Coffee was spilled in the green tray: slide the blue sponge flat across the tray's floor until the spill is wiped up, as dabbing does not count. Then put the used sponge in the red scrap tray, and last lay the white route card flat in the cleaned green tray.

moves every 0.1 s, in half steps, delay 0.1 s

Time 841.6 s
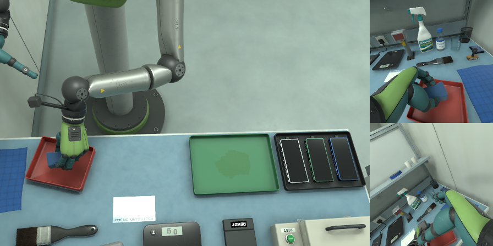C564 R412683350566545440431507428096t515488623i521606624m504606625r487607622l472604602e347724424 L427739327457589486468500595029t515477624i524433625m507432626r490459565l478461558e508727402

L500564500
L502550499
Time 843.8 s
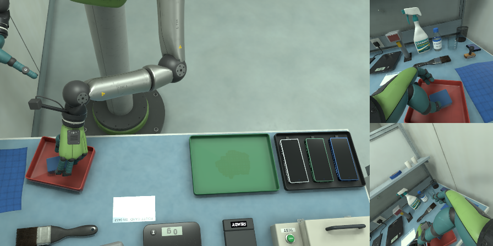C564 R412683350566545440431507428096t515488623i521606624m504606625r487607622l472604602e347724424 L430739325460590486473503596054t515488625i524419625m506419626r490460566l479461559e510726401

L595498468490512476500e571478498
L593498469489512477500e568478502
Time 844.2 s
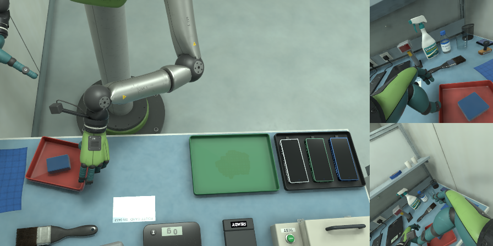C564 R412683350566545440431507428096t515488623i521606624m504606625r487607622l472604602e347724424 L450737318475595481483515597054t515488625i524419625m506419626r490460566l479461559e525720400

L597498467489512477500
L593502469489512477500
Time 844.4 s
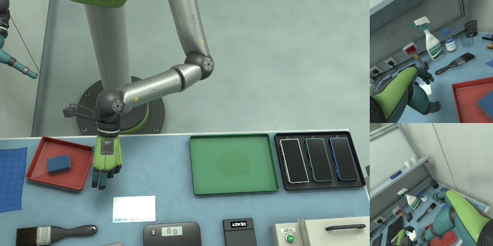C564 R412683350566545440431507428096t515488623i521606624m504606625r487607622l472604602e347724424 L460737314482596478489520597054t515488625i524419625m506419626r490460566l479461559e532718401

L588516472489510477500
L574532476491510480500
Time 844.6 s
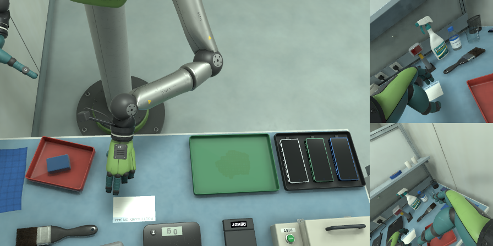C564 R412683350566545440431507428096t515488623i521606624m504606625r487607622l472604602e347724424 L471737311490596475496525597054t515488625i524419625m506419626r490460566l479461559e539715403

L547546485496506489500
L520552495
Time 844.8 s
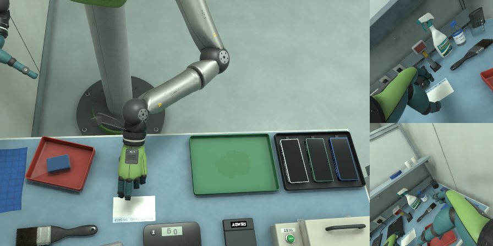C564 R412683350566545440431507428096t515488623i521606624m504606625r487607622l472604602e347724424 L479740308497596471502529596054t515488625i524419625m506419626r490460566l479461559e543714405

L501532502499500498500
L498510501
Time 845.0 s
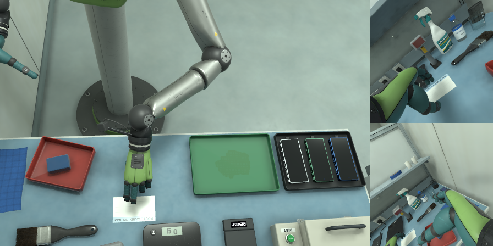C564 R412683350566545440431507428096t515488623i521606624m504606625r487607622l472604602e347724424 L482747307498596471503529596054t515488625i524419625m506419626r490460566l479461559e544716407

hold
L500500500
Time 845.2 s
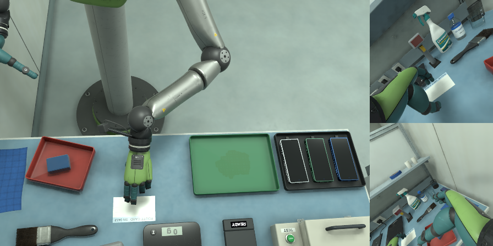C564 R412683350566545440431507428096t515488623i521606624m504606625r487607622l472604602e347724424 L482747307499596471503529596054t515488625i524419625m506419626r490460566l479461559e544716407

hold
Lt516493501i500490500m500496501r500500501
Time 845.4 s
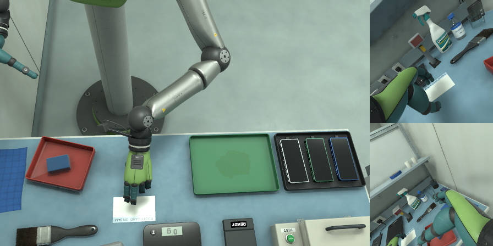C564 R412683350566545440431507428096t515488623i521606624m504606625r487607622l472604602e347724424 L482747307499596471503529596054t515488625i524419625m506419626r490460566l479461559e544716407

Lt542470493i501471495m500484502r499500517l500502505
Lt553447477i502450481m500457497r496473548l497494528
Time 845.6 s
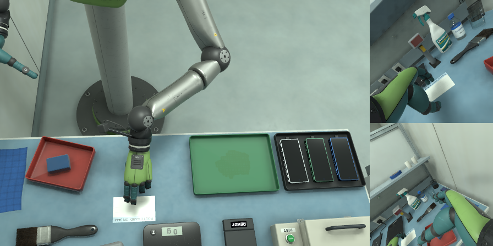C564 R412683350566545440431507428096t515488623i521606624m504606625r487607622l472604602e347724424 L482747307499596471503529596055t519487625i524416625m506418626r490460566l479461559e544716407

Lt536433460i502453475m499444484r491421546l488460544
Lt500435455i501473482m498454480r493402514l478423523
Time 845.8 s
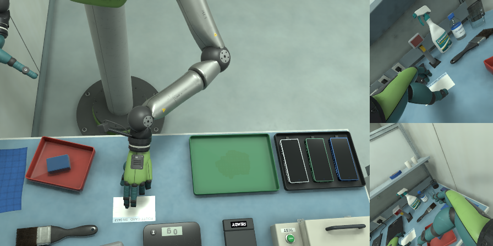C564 R412683350566545440431507428096t515488623i521606624m504606625r487607622l472604602e347724424 L482747307499596471503529596053t557462619i525388620m506399628r489459589l482462569e544716407

Lt486458469i500490491r496425483l484425497
Lt487481486i501494494m499490491l493458484
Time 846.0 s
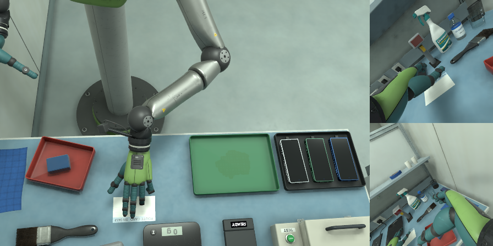C564 R412683350566545440431507428096t515488623i521606624m504606625r487607622l472604602e347724424 L482747307499596471503529596040t573416588i526362603m505360614r482389619l464424605e544716407

Lt492493496m500492492r500489490l501487489
L500504500t495498500m500494494l501495495
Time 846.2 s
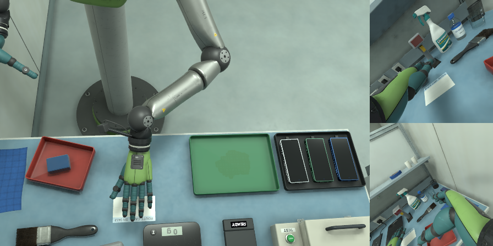C564 R412683350566545440431507428096t515488623i521606624m504606625r487607622l472604602e347724424 L482747307499596471503529596027t560398574i526359600m504352608r482359601l459382590e544716407

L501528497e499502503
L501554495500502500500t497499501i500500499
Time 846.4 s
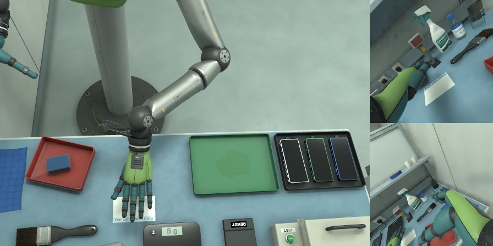C564 R412683350566545440431507428096t515488623i521606624m504606625r487607622l472604602e347724424 L482747307499596471503529596030t558396573i527356597m504347603r482356598l460379587e544716407

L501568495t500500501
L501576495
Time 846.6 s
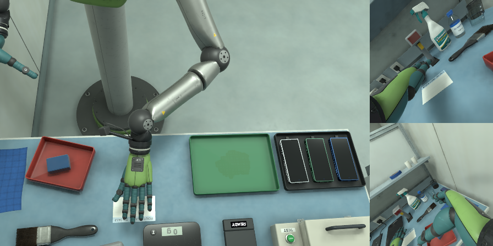C564 R412683350566545440431507428096t515488623i521606624m504606625r487607622l472604602e347724424 L482753306498596471503529596030t556396574i527357597m504347602r482355597l460377585e543717407

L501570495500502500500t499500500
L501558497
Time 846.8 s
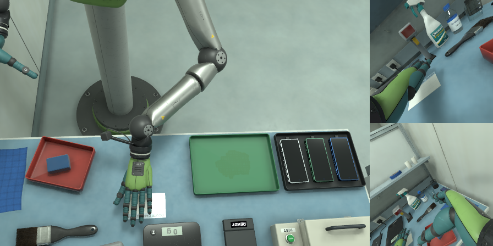C564 R412683350566545440431507428096t515488623i521606624m504606625r487607622l472604602e347724424 L482761306498596471504529596030t556396575i527357596m504347602r482355598l460377585e541720408

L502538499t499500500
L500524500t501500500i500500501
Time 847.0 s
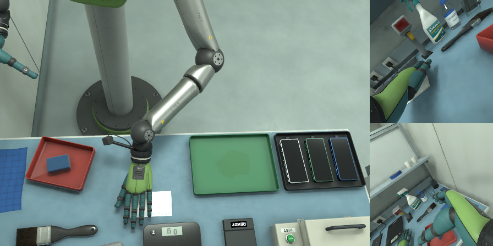C564 R412683350566545440431507428096t515488623i521606624m504606625r487607622l472604602e347724424 L482768305498596471505529596030t555396575i527356596m504347602r482355598l460377585e539721409

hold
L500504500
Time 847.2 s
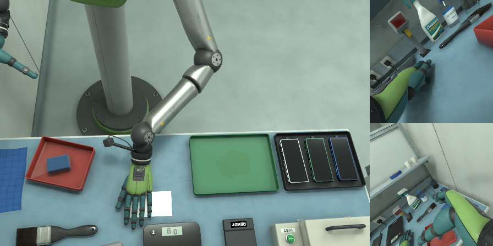C564 R412683350566545440431507428096t515488623i521606624m504606625r487607622l472604602e347724424 L482770305498596471505529596030t555396575i527356596m504346601r482355598l460377585e538722410

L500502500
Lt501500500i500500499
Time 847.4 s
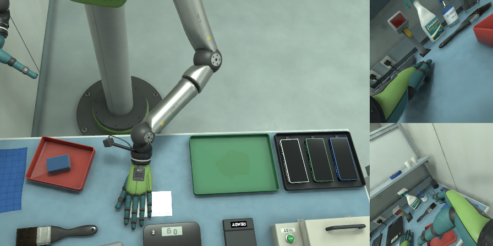C564 R412683350566545440431507428096t515488623i521606624m504606625r487607622l472604602e347724424 L482771305498596471505529595030t556396575i527356597m504346601r482355597l460377585e538723410

L500496500m500502502
L505474501500496500500t501500500i499500500
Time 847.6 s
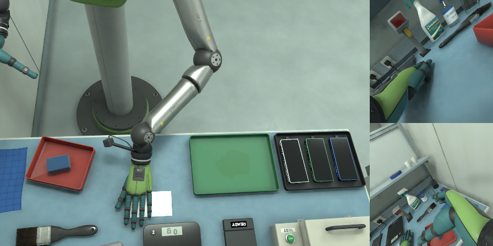C564 R412683350566545440431507428096t515488623i521606624m504606625r487607622l472604602e347724424 L482771305498596471505529595031t557396574i527356597m504346601r482355597l460377585e538723410

L514454504500494500500m500502502e521482497
L543462514500492500500t499499500i500500501m500499500
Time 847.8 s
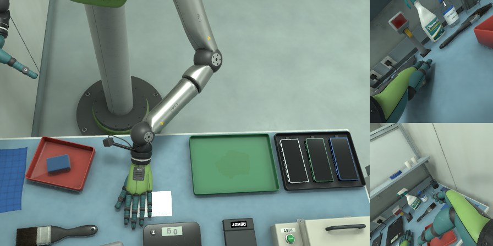C564 R412683350566545440431507428096t515488623i521606624m504606625r487607622l472604602e347724424 L483768305498596470503530595030t557397574i527356596m504347602r482355597l460377585e539722410

L565488520500492500500
L553516516
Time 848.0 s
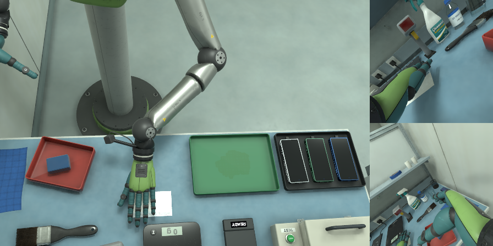C564 R412683350566545440431507428096t515488623i521606624m504606625r487607622l472604602e347724424 L486764307499595470501530595030t557397574i526356597m504347602r482355597l460377585e543720411

L520536507t498499500i500499498m500499499
L503534501t499500500m500499498
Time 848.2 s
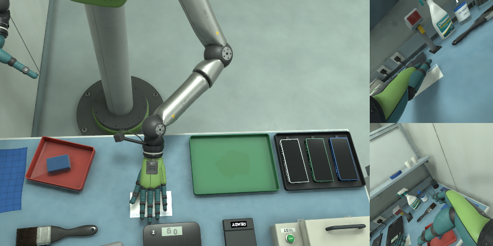C564 R412683350566545440431507428096t515488623i521606624m504606625r487607622l472604602e347724424 L493765309500595470499530595030t556396574i527356597m504346602r482355597l460377585e547720414

L500524500m500501500
L500514500i500499498m500501501
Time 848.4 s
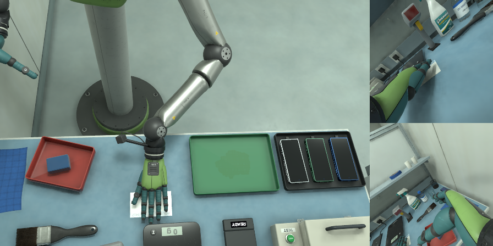C564 R412683350566545440431507428096t515488623i521606624m504606625r487607622l472604602e347724424 L493769309500595470499530595030t555396574i527357598m504345600r482355597l460377585e546721415

Lt501500500i500499498m500503503
hold
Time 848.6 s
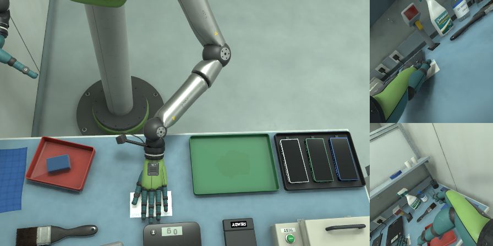C564 R412683350566545440431507428096t515488623i521606624m504606625r487607622l472604602e347724424 L493770309500595469499531595030t555396574i526358599m504344599r482355597l460377585e546722415

hold
L500500504m500503503
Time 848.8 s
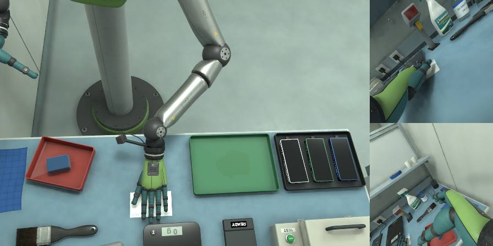C564 R412683350566545440431507428096t515488623i521606624m504606625r487607622l472604602e347724424 L493770309500595468499532595030t556396574i526359600m504344599r482355597l460377585e546722415

L500496507t501500500m500504503
L501498509m500504503
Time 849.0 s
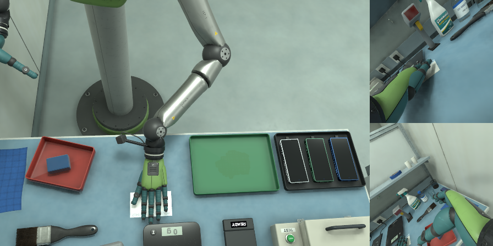C564 R412683350566545440431507428096t515488623i521606624m504606625r487607622l472604602e347724424 L493769309500595469499531595029t556396574i526359600m504345600r482355597l460377585e546722415

L500500507m500498497
L499506505503500501500
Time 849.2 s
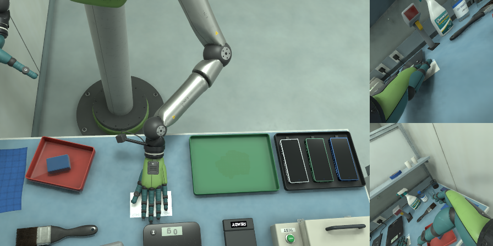C564 R412683350566545440431507428096t515488623i521606624m504606625r487607622l472604602e347724424 L493769310500595470499530595027t557396574i526359600m504350606r482355597l460377585e547722416

L499510503t499500500
L500508500m500497496
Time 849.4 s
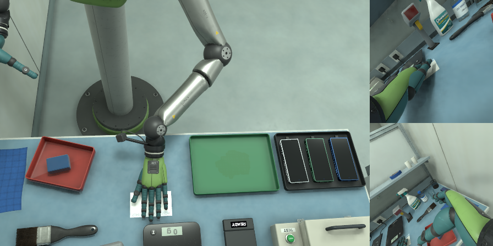C564 R412683350566545440431507428096t515488623i521606624m504606625r487607622l472604602e347724424 L493769310500595470499530595027t557396574i526359600m504349605r482355597l460377585e547722416

L500506500
Lm501498496
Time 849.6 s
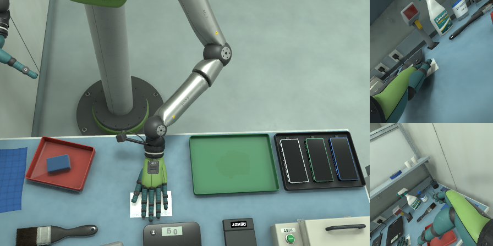C564 R412683350566545440431507428096t515488623i521606624m504606625r487607622l472604602e347724424 L493770310499595470499530595028t556396574i526359600m504348604r482355597l460377585e547722416

Li501498496m501498496
Li501498496m501498496
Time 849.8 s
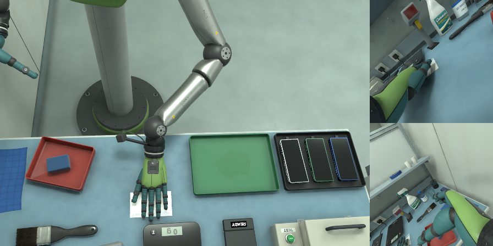C564 R412683350566545440431507428096t515488623i521606624m504606625r487607622l472604602e347724424 L493770310499595470499530595028t556396574i526358599m504347603r482355597l460377585e546722416

L499506505i501498496m501498496
L499508514i501498495m500498495
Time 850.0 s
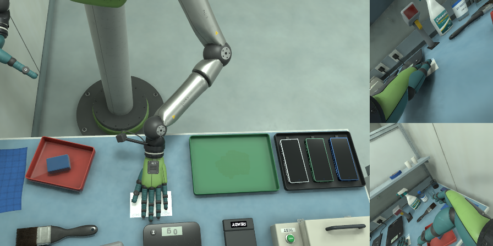C564 R412683350566545440431507428096t515488623i521606624m504606625r487607622l472604602e347724424 L493770310499595470499530595029t556396574i527358599m504347603r482355597l460377585e546722416

L496508537502498499500i501498495m501497495
L493504560502494499500m500497494e521506532
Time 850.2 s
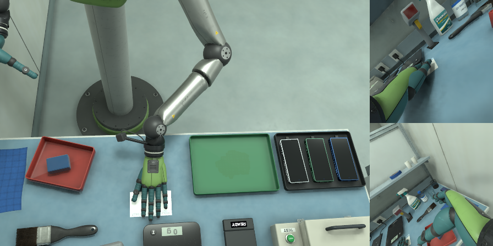C564 R412683350566545440431507428096t515488623i521606624m504606625r487607622l472604602e347724424 L493771312499595470499530595031t556396574i527356597m505345601r482355597l460377585e547722417

L490502578502492499500i500500498m500500499
L490502582502492499500i499502502m500502504
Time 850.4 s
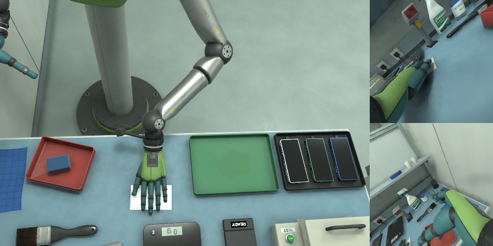C564 R412683350566545440431507428096t515488623i521606624m504606625r487607622l472604602e347724424 L492771318500595470497530595031t556396574i527356594m505344597r482354596l460377585e549723420

L487502586501492502500i499501503m500502504
L489502585501492502500m500503504r501502502
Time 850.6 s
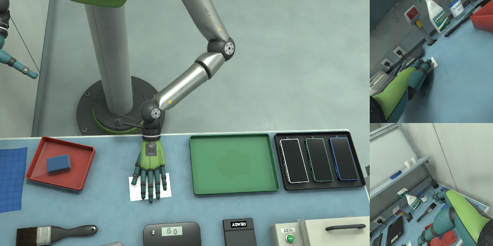C564 R412683350566545440431507428096t515488623i521606624m504606625r487607622l472604602e347724424 L492771327502595470494530595031t556396574i527356594m505344598r482354596l460377585e551725426

L488502588502492499500m500502502e516508544
L489500585503492498500i500501502m500503503r501502503e512506537
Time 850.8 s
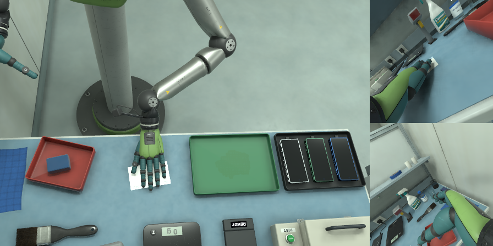C564 R412683350566545440431507428096t515488623i521606624m504606625r487607622l472604602e347724424 L490771337502595470491530595031t556396574i527356595m505345600r482354596l460377585e553726431

L491496577510492501500i500501502r500502502e512502528
L494488569517494502500m499502503r500502502
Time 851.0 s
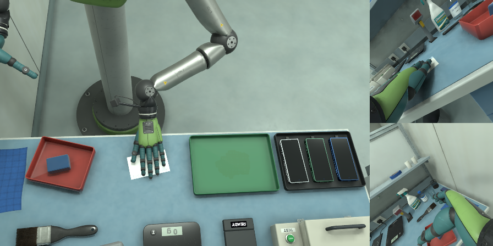C564 R412683350566545440431507428096t515488623i521606624m504606625r487607622l472604602e347724424 L489771346503595470488530595031t556396574i527356596m505345600r483355597l460377585e554727435

L495482556524498502500m499502503r500501500
L496478544530500504500r500501501
